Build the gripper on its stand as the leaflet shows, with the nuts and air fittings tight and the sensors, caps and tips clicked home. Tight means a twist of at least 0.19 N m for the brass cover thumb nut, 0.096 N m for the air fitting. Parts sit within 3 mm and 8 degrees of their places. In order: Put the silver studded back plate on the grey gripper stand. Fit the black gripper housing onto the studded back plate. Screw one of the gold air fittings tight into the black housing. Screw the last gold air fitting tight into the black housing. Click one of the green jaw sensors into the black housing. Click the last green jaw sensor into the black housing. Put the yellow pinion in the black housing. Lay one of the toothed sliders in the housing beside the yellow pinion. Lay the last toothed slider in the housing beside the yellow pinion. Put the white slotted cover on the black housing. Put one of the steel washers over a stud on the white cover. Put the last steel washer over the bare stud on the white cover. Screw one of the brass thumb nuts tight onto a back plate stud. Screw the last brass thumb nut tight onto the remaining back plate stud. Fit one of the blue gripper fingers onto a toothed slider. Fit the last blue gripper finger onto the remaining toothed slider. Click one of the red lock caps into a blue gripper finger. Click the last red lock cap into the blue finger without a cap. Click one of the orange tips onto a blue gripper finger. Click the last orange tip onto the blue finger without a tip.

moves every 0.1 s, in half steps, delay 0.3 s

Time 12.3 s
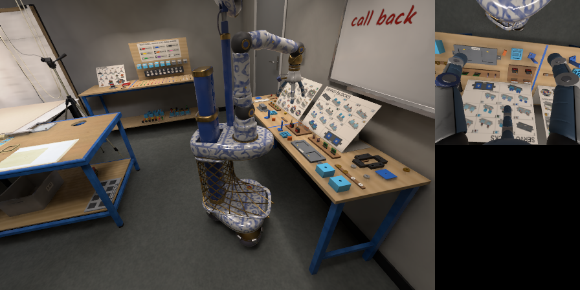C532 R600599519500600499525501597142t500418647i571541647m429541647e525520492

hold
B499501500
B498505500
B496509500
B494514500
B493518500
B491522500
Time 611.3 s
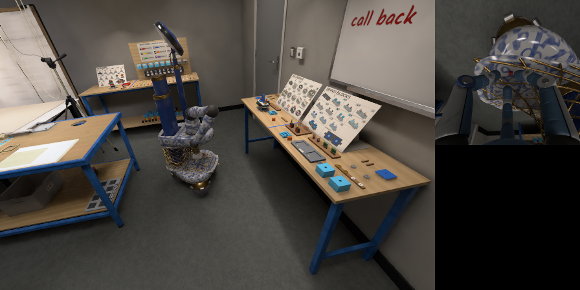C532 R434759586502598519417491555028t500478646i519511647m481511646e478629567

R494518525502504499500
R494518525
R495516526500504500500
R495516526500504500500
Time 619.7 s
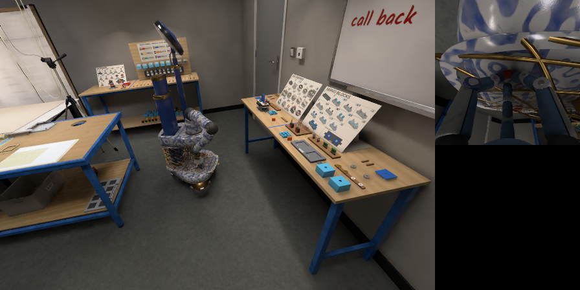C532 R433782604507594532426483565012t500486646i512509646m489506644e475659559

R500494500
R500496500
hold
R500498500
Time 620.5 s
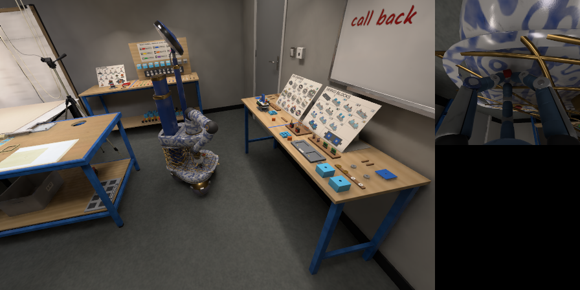C532 R434780604507594532426483565012t500486646i513508646m489506644e475657559

hold
R499492498
R498484497
R500482496
R502482496
R501482497
R501480497
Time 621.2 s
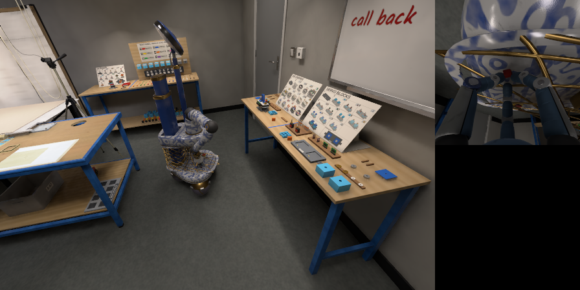C532 R433778604507594532426483565012t500486646i513508646m489506644e475655559

R500480496
R500482496
R500482496
R499484498
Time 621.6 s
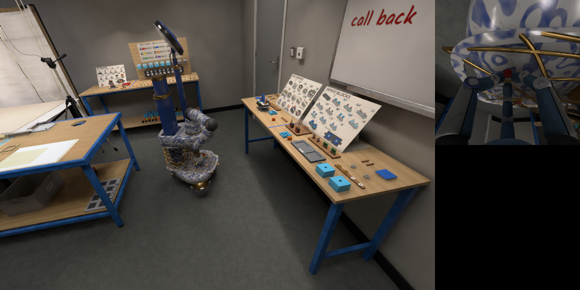C532 R433774603507594532426483565012t500486646i513508646m489506644e475651559

hold
R500498500
hold
hold
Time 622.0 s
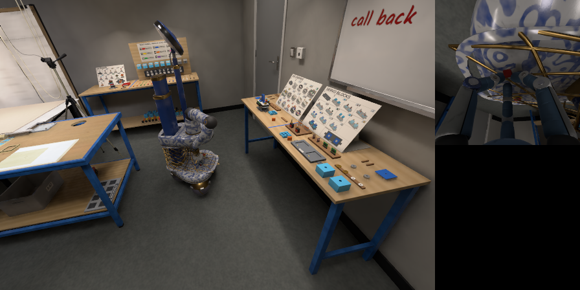C532 R433770603507594532426484565012t500486646i513508646m489506644e474646559

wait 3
R502492487498498501500
R503482475496494500500
R505474462496492500500
R505468450494490501500t500502500i496497498
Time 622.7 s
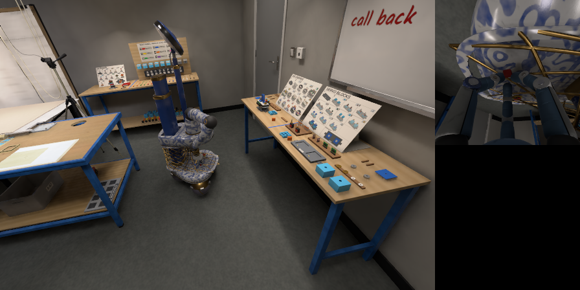C532 R433770602507594532426483565012t500486646i513508646m489506644e474646559

R506466445494488501500
R509466445494484501500
R511466446493480500500t500502499
R514466447492478498500
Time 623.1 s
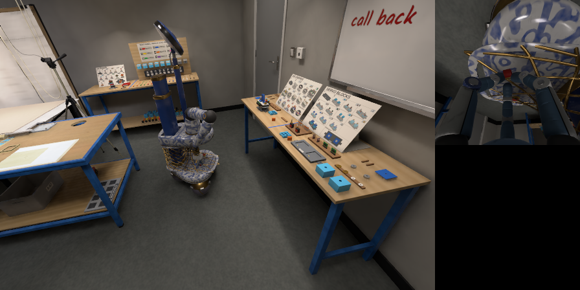C532 R434764593504596528421486560012t500486646i512508646m489507644e474636561

R517464443491474496500t500499501i502501502m500500502
R521460435490466495500t500501500i500500501m500500501
R530454427487454494500t500503499i498499499m502499499
R537448423486442492500t500499500i501500500m499500500
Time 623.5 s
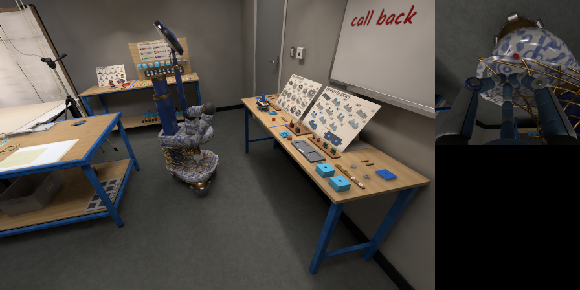C532 R437756580501597523413489548007t500489645i509505644m489507644e473624565

R530462442489452493500t500498501i501501501m500500501
R513484476i502501502
hold
hold
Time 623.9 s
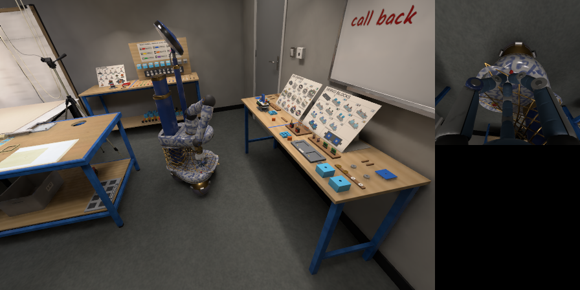C532 R443746564500599514401498514007t500489645i510505645m489506645e474612574

R500500500500500500500
hold
Rt500498501i501501500m499501501
Rt500486505i512507504m488507505
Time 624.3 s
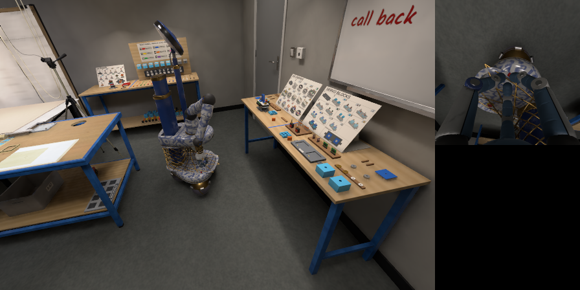C532 R444745562500599513400498509010t500488646i511506647m489506646e474610575

Rt500461507i524514506m476514506
Rt500446502i542524504m451528502
Rt500451496i549528496
hold
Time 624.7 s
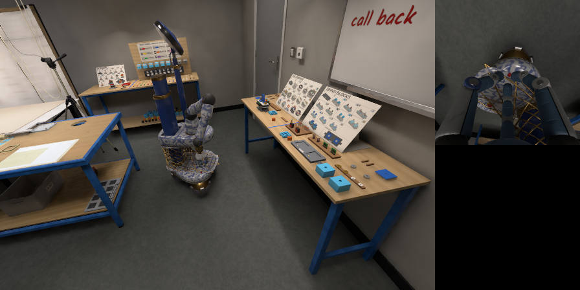C532 R444745562500599513400498509025t500479650i517510649m483510649e474610575

Rt500485496m482511494
Rt500493498i508505497
Ri503502499
Rt500497499
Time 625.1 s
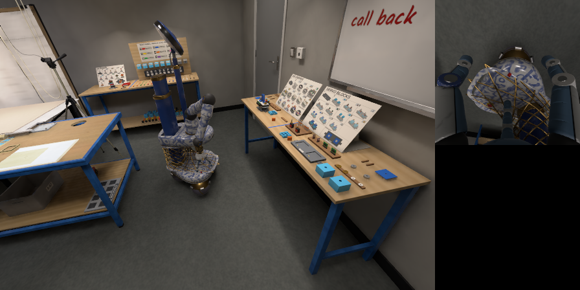C532 R444745562500599513400498509133t500424649i566538648m439535651e474610575

Rt500507499i497498500m502498499
R498504504500502500500t500512500i491495500m507495500
R496506505500506500500t500512500i490494500m510494500
R496508505501506502500t500508500i491495500m510494500
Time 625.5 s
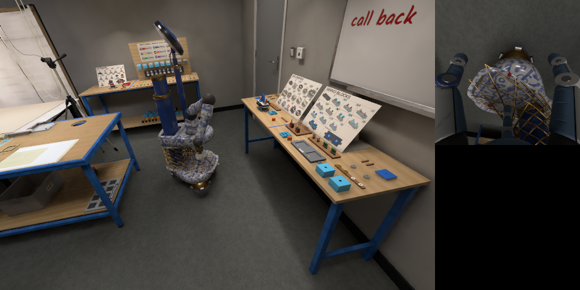C532 R444745562500599513400498509142t500418647i571541647m430541647e474610575

R496508505499506503500t500506500i491495500m509495500
R496508505498506501500i491495500m509495500
R494508506500506500500t500505500i491495500m509495500
R496508505500506500500t500506500i491495500m509495500
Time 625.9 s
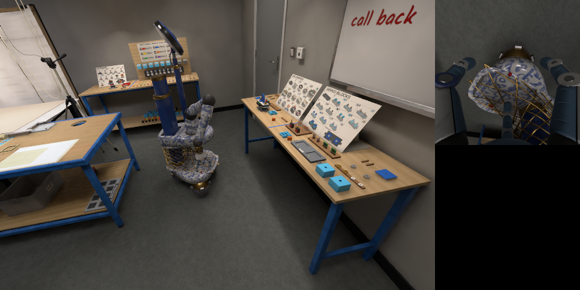C532 R443747563499599513401498513119t500433647i559534647m442534647e474611574

R496508505500506500500t500507500i491495500m509495500
R496508505500506500500t500508500i491494500m510494500
R496508505499506503500t500508499i490494498m510494497
R496508505499506503500t500508499i490494494m510494493
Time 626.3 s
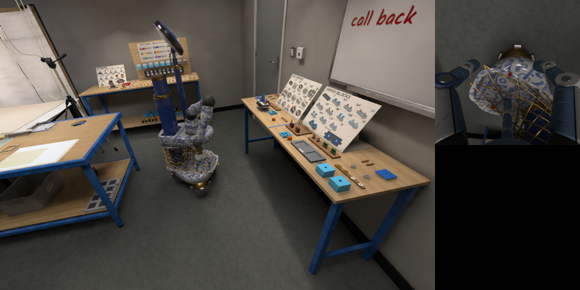C532 R442749565499599513402497518098t500440647i548528647m452528647e474612573

R497508507500506500500t500508500i489494490m510494489
R496508505500506500500t500509499i489494488m511494489
R496508505500506500500t500511493i490494491m510494492
R496508505498506501500t500512489i491495495m509495496
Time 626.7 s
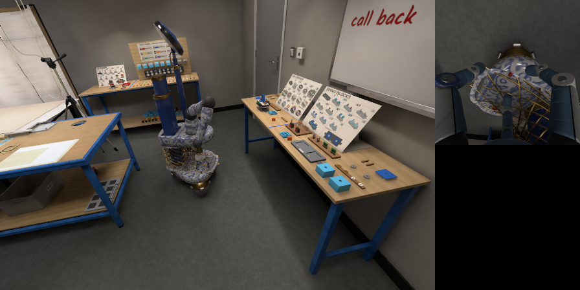C532 R441751566499599513403496522072t500450646i536520643m465520642e474614572

R497508507499506503500t500512488i492495499
R497508507501506502500t500511493i495497500m505497500
R496506505500506500500t500508496i497498500
R496506505500506500500t500506499
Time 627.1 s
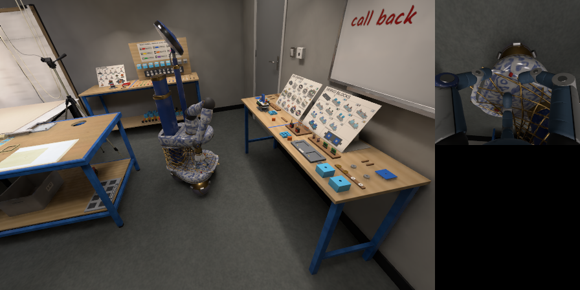C532 R440753567499599512404496527044t500464638i523513633m477513633e473615570

R496508505500506500500t500504500
R494508506498506501500t500504500
R494508506498506501500t500503500
R496508505500506500500
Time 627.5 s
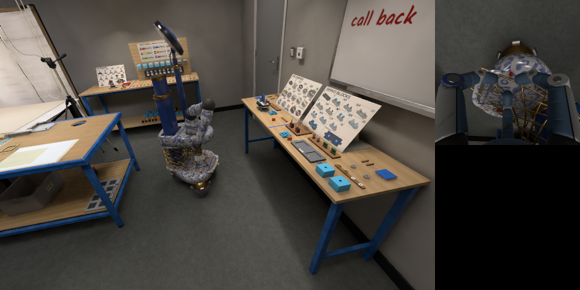C532 R440754568499599513405495531031t500474633i519511633m481511633e473617569

R496508505501506502500
R497508507501506502500
R497508507500506500500
R496508505498506501500
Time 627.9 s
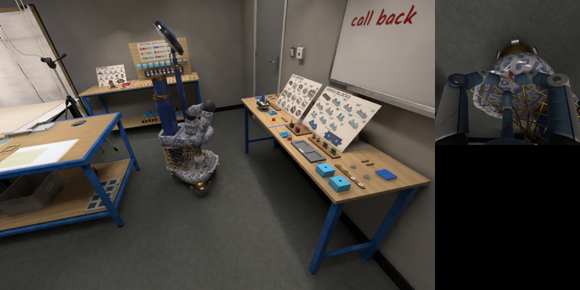C532 R438756569499599512407495536028t500478633i519511633m481511633e473619568

R496508505498506501500
R497508507500506500500
R495508508500506500500
R495512510500508500500
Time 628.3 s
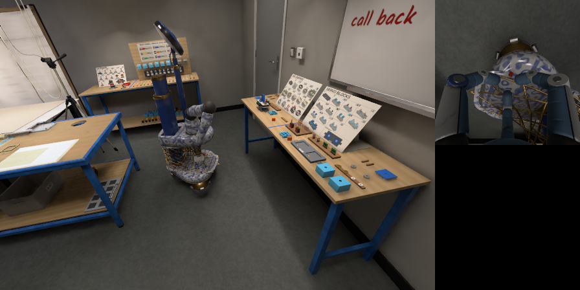C532 R438758571498599512408494540028t500478633i519511633m481511633e474622567

R495514510498512501500
R494514513499512503500
R493516516501512502500
R495516515500512500500
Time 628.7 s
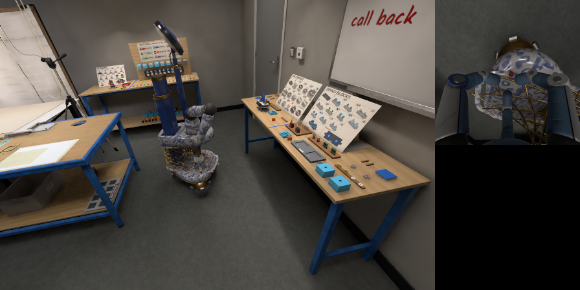C532 R437760573499599512411494545028t500478633i519511633m481511633e474625566

R495516515498512501500
R495514515498510501500
R493514516500510500500
R492516514500512500500
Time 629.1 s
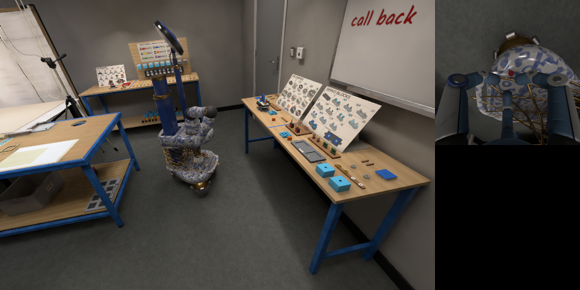C532 R435764576499599512416493553028t500478633i519511633m481511633e476629565

R494516513498512501500
R495514515498512501500
R493516516500512500500
R495516515500510500500
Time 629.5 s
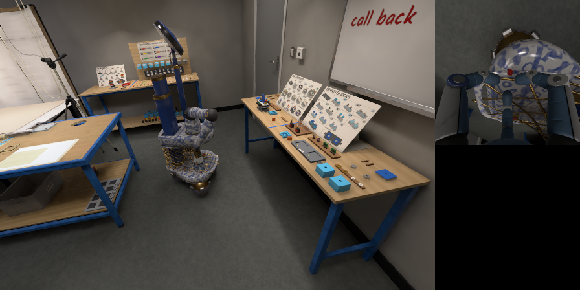C532 R434767579500599511421493561028t500478633i519511633m481511633e477635564

R495514515500510500500
R494514513500510500500
R496512512498510501500
hold
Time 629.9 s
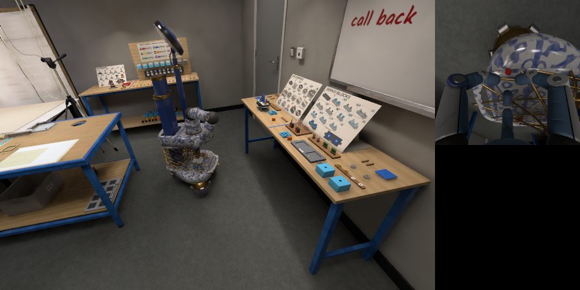C532 R433771583500599511426493567028t500478633i519511633m481511633e478640563

hold
R500500500
hold
hold
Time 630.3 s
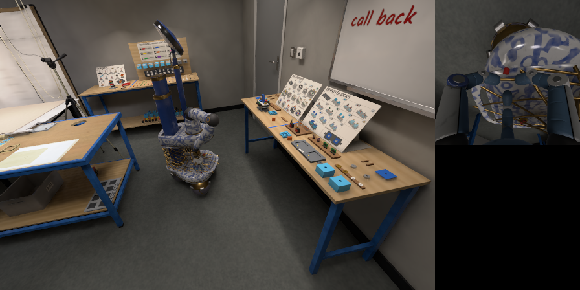C532 R432773585500599510430493571028t500478633i519511633m481511633e478644563

hold
hold
hold
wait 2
R501506502505506497500
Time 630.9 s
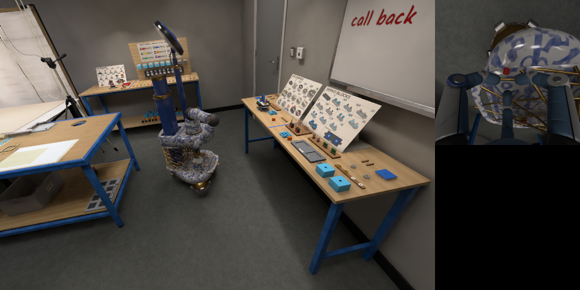C532 R432773585500599510430493571028t500478633i519511633m481511633e478644563

R501514506507512493500
R502518508507514493500
R504518510510516494500
R502520508511518495500
R502520508511516495500
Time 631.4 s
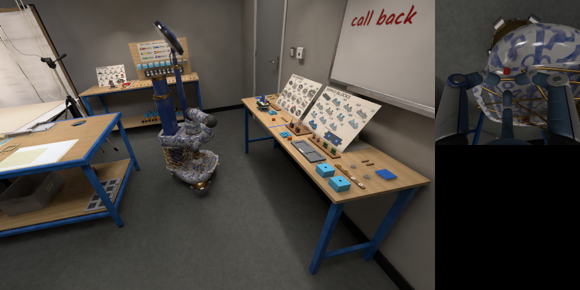C532 R433775586504599514434492575028t500478633i519511633m481511633e475645560

R502518508510514494500
R501514506509512495500
R502508503505508497500
hold
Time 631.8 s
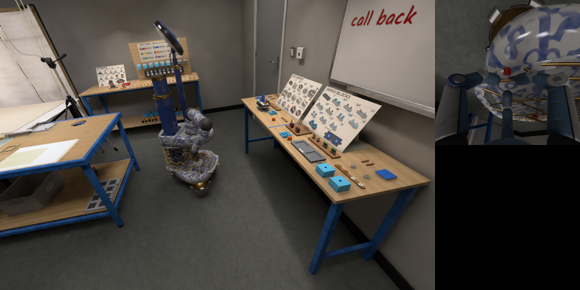C532 R434779588510597521443488581028t500478633i519511633m481511633e466648554

hold
hold
hold
hold
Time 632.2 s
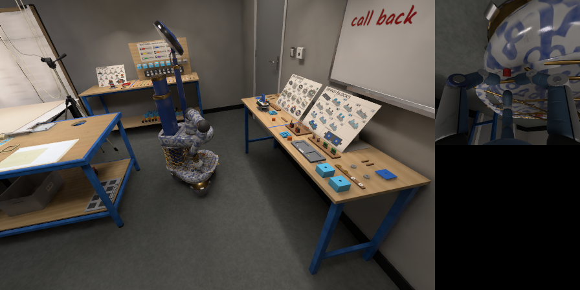C532 R434781589513596523447487584028t500478633i519511633m481511633e461649552

hold
R501504502500504500500
R501510502500508500500
R503512501500508500500
R503512501500506500500
R501510502500504500500
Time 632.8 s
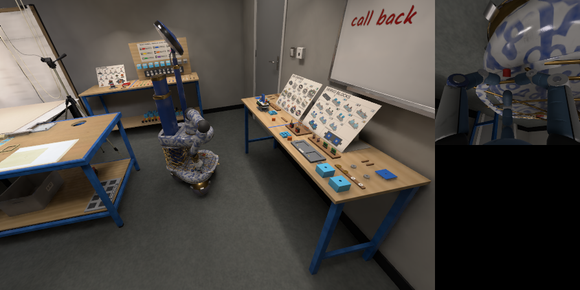C532 R434782589513596523449487585028t500478633i519511633m481511633e461650552

R501508502
R500506500
R500506500
hold
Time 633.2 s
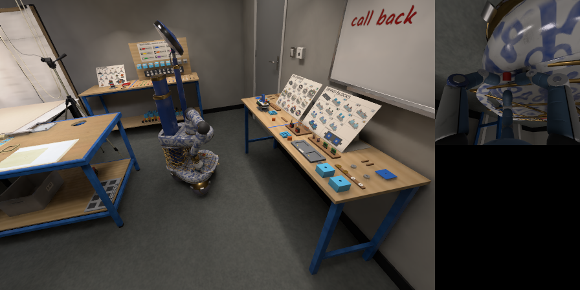C532 R435784589514596522452487587028t500478633i519511633m481511633e460652551

hold
hold
hold
hold
hold
